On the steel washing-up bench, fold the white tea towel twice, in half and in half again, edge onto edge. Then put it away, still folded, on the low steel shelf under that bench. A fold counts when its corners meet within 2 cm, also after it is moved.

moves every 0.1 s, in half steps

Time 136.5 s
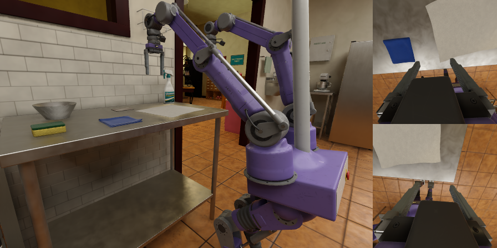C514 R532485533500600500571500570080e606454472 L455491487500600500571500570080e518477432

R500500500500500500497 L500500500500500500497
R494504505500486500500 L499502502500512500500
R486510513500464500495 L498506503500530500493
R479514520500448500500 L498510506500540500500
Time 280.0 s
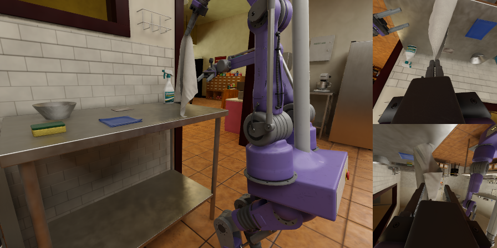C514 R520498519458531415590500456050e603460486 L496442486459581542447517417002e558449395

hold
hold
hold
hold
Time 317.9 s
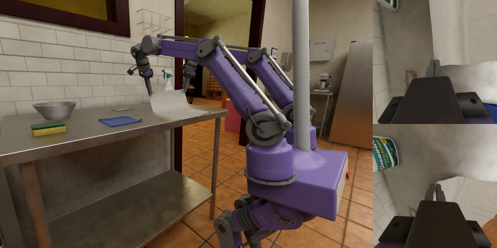C514 R492518562472596509568526431006e587469489 L443518514510590543568526431002e519472426

hold
hold
R500500500
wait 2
R511484488 L514482487
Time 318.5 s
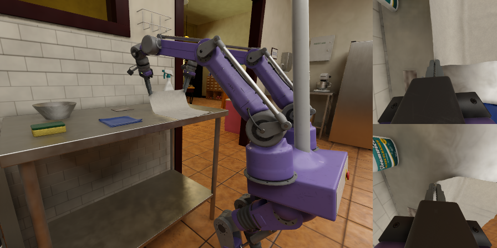C514 R492518562472596509568526431006e587469489 L443518514510589543568526431002e519472426

R524468475502500501500 L525464474502500501500
R533462467505500503500 L534458465504500505500
R535464463505500506500 L536462462505500506500
R535472463505500506500 L537470460505500506500
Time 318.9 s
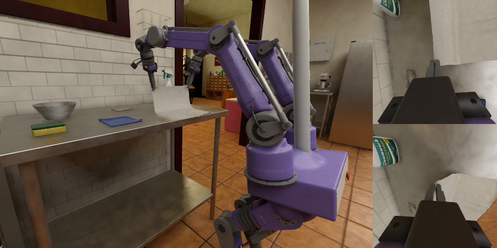C514 R499510555469594512567531432006e595461482 L450509506507588546567531432002e528463419

R539480461507500507500 L540476460507500507500
R540482460510500510500 L541480458509500508500
R541486458512500511500 L542484456510500510500
R541498458512500511500 L541496458512500511500
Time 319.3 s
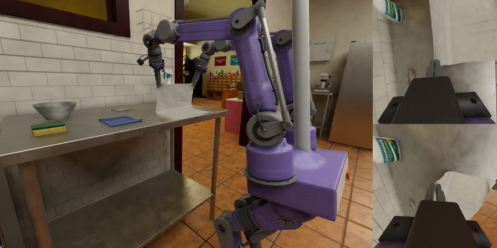C514 R508507546462590519564541435006e610452469 L459505497500585553564540435002e543453408

R540510460513500514500 L540508460513500514500
R539524461513500514500 L537524460513500514500
R536534462514500512500 L538534463513500514500
R534542465514500512500 L535542463513500514500
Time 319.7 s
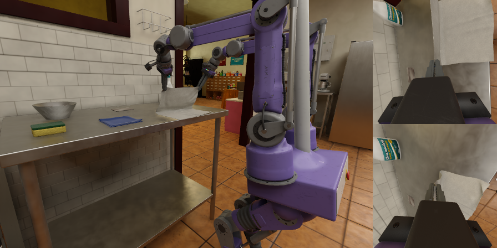C514 R515512538454584527560552439006e625448456 L467510489493579560560552439002e559449397

R534544465513500514500 L535544463514500515500
R535546463513500514500 L535546463515502513500
R535548463514500515500 L534548465514502515500
R534548465514500515500 L533548467514500515500
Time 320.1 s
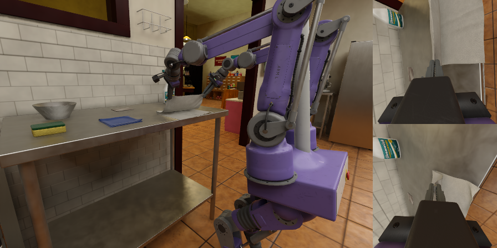C514 R523522530445576536553565446006e638449447 L474520481485571569553565445002e572448391

R533546467515500513500 L533546467514500515500
R532544468515500513500 L532544468514500515500
R529540472513500514500 L529542469513500514500
R524534475509500511500 L525538474510500510500
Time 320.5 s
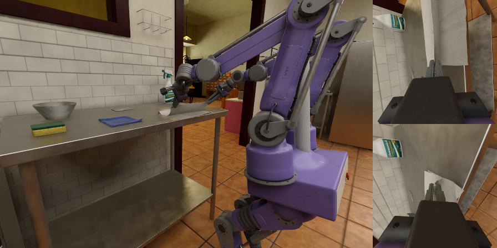C514 R531532523437564544545577454006e647451441 L482531474477560577545576454002e581450387

R519528479509500508500 L519532479509500508500
R512518486 L511520488505500506500
R506510495502500501500 L506510495
hold
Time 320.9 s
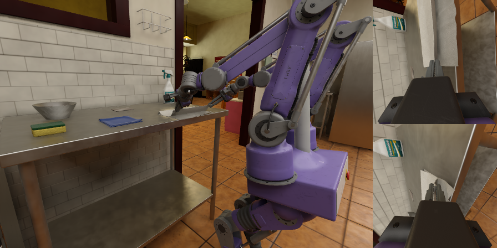C514 R533536520435560546542580457006e650452440 L485535471475556579542580457002e582450387

R500500500
R500500500500500500500 L500500500
L500500500502500501500
R500500500
hold
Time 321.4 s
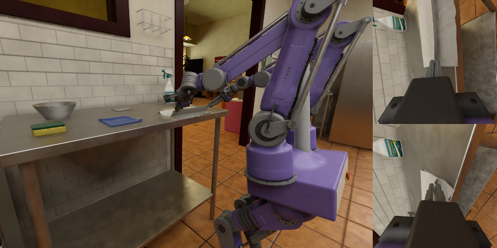C514 R533536520435560546542580457006e649452440 L485535471475556579542580457002e582450387

R501502498 L501502498
R507508493503500502500 L507510493502500501500
R514514487505500503500 L512518486503500502500
R517518483502500504500 L517520483505500503500
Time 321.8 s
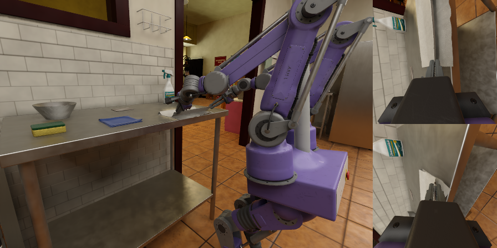C514 R535538518434558548541581459006e651452439 L486538469474554580541581459002e583450388

R517516483 L517518483
R516514484502500501500 L515516486
R514512487 L514512487499500502500
R512510486 L515510486
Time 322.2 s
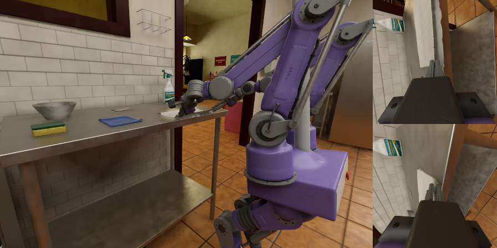C514 R538541515433557548540582459006e654453438 L490541466473553580540582459002e585450388

R512506486 L513508485
R508504491 L508506491
hold
R500500500 L499500502
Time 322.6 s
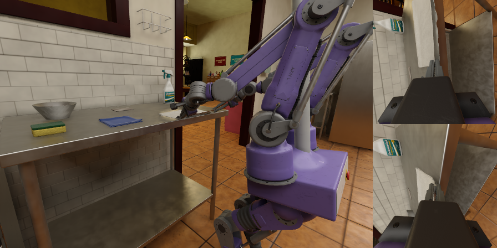C514 R540542513433557548540582459006e656454437 L491542464473553580540582459002e586451388

hold
hold
R506500495 L503500495
R510502490 L507500493
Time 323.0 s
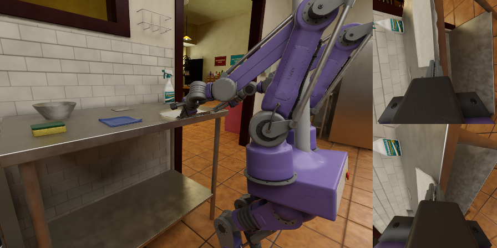C514 R540542513433557548540582459006e657454437 L492542464474553580540582459002e587451387

R511502488 L510500490
R511500488 L510500490
R511500488 L508502491
R510500490 L507502493
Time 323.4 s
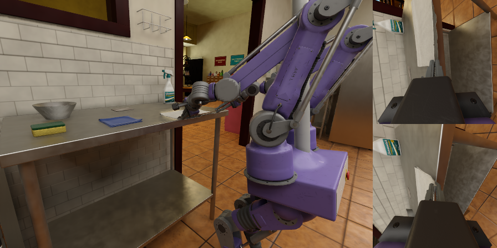C514 R543542510433557548540582459006e661456435 L494542462473553580540582459002e590452387

R506500495 L506500495
hold
hold
hold
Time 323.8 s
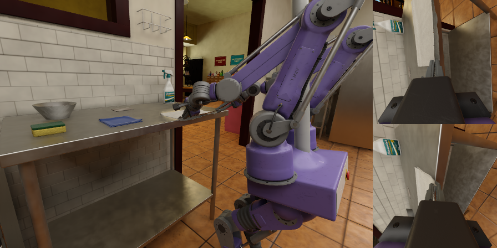C514 R543542510433557548540582459006e663457434 L494542461473553580540582459002e591452387

R486484513495500497500 L486482513498500496500
R475464526493500493500 L475462526493500493500
R466456535491500492500 L467454533491500492500
R465456537490500490500 L466452535491500492500
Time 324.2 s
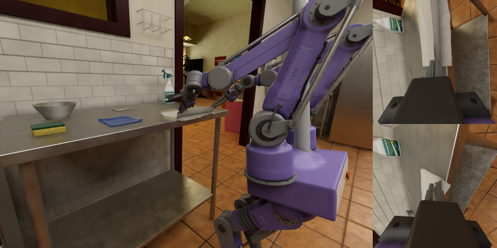C514 R538535515436563545544577455006e658455435 L489534467477559577545577455002e590452385

R462454537489500488500 L465450537491500489500
R460452540489500488500 L461450539489500488500
R459450542486500488500 L459450542487500486500
R458450544485500487500 L459448542486500485500
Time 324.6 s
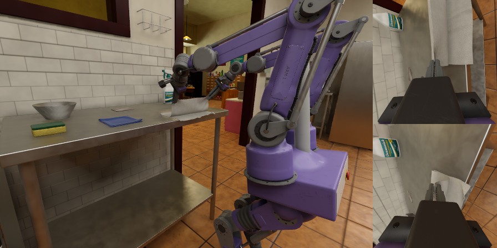C514 R530525523442571539551569449006e648451440 L481524475482567572551569448002e581450387

R456454545486500485500 L456452542485500487500
R454458549486500485500 L455456547486500485500
R451464549486500485500 L454462549486500485500
R453470547484500484500 L453468547484500484500
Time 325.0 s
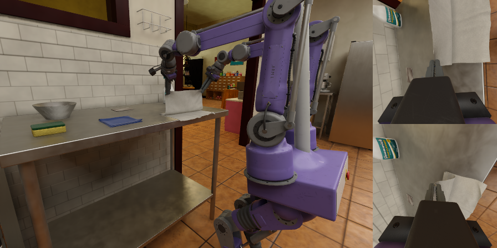C514 R520516533451582530558557441006e632448451 L472514484490576564558557441002e567448393

R454478549484500484500 L453476547484500484500
R453486550486500485500 L451484549486500485500
R454494546486500488500 L454494546487498486500
R456500542488502489500 L458500544488500489500
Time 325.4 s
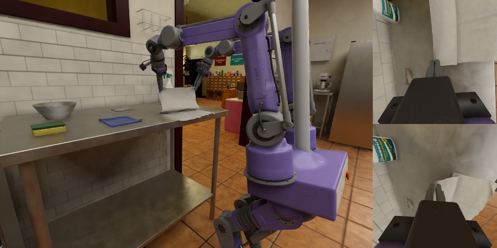C514 R509512545461590519564541435006e615450465 L460511496500584554564541435002e549451404

R462504541490502490500 L462504541490500490500
R465506537491500492500 L465506537491500492500
R478504521 L478504521
L494500505498500499500
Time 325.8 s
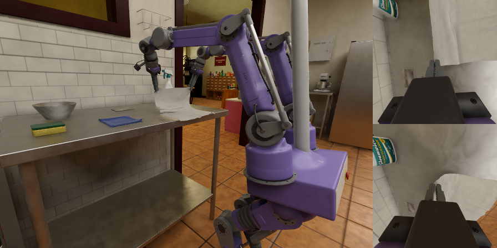C514 R502514551466593514566534433006e603456475 L454512503505587549566534433002e537457412

hold
hold
R499500502
hold
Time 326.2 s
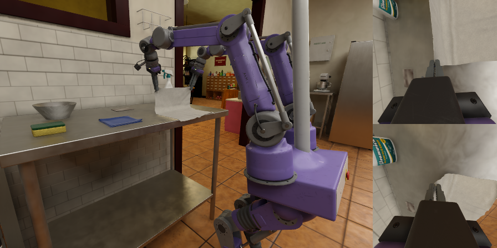C514 R502513551466593515566535433006e603456475 L454512502504587549566534433002e537457413

L500500500
hold
hold
hold
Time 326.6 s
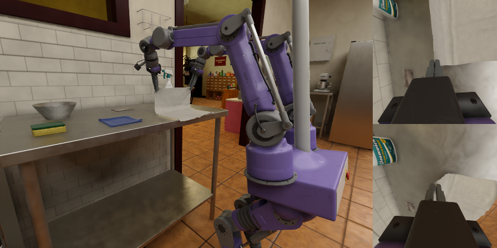C514 R503513551466593515566535433006e603456475 L454512502504587549566534433002e537457413

hold
hold
hold
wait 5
R514488487502500501500 L512488486503500502500
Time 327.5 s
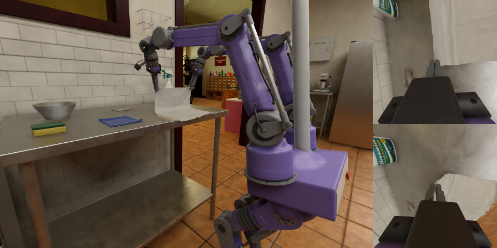C514 R503513551466593515566535433006e603456475 L454511502504587549566535433002e537457413

R525478474507500505500 L527476472507500505500
R535480463509500508500 L539478461509500508500
R538492463510500510500 L541488458510500510500
R537512465513500514500 L537508460511500512500
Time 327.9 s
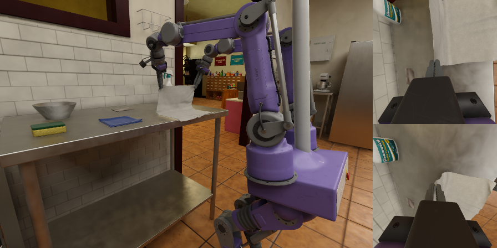C514 R510510543460589521563544436006e614451466 L462508494498583555563544436002e549451404

R535526463513500514500 L536526462513500514500
R536536462514500512500 L538536463513500514500
R536540462515500513500 L538540463514500512500
R535544463514500515500 L535544463514500512500
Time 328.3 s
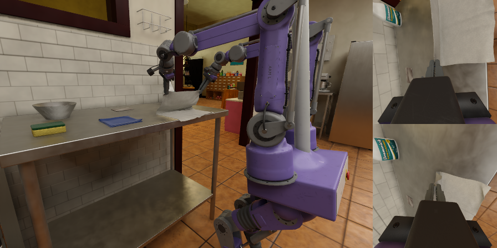C514 R518518535451581531558557442006e628448454 L470516486490576564558557441002e563448395

R534546465513500514500 L534546465513500514500
R536546466513500514500 L533548467514500515500
R536546466514500515500 L534548465514500515500
R534544465515500513500 L534546465514500515500
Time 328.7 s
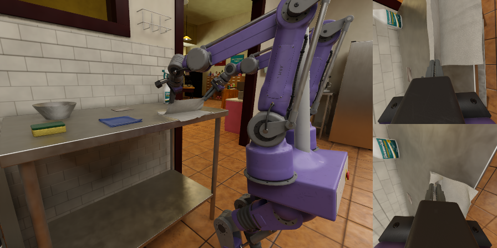C514 R525527528443573538551568447006e640449446 L477525479483569571552567447002e575449389

R531542466515500513500 L533544467516500516500
R528538471514500515500 L529542469514500515500
R527534475513500514500 L525538474511500512500
R523528477509500508500 L523532477510500510500
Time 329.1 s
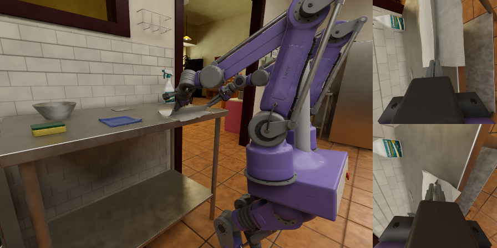C514 R532537521435561546543579456006e647451441 L484535472475557578543579456002e581450388

R520524478505500506500 L522528479507500507500
R518520481505500503500 L519526479504500505500
R518518481503500502500 L519522479502500504500
R517514483 L519516484502500501500
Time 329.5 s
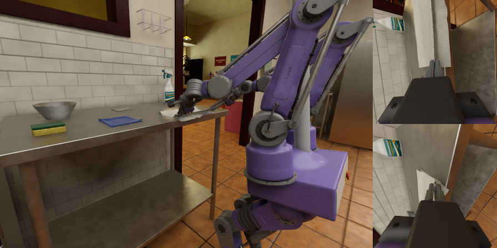C514 R536541517433557548540582459006e651452440 L489541467473554580540582459002e584450388

R515510486 L516512484
R508506491500500500500 L508508491
L502502497
hold
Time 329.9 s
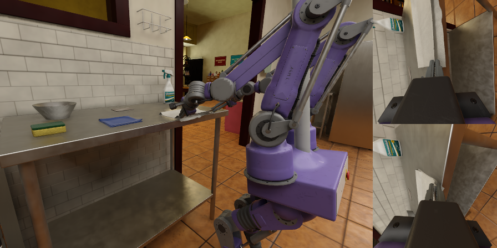C514 R538542515433557548540582459006e653453439 L490542465473554580541582459002e585450388

hold
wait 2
R505500496 L503500499
R508502491 L505502496502500501500
R510502490 L506502495
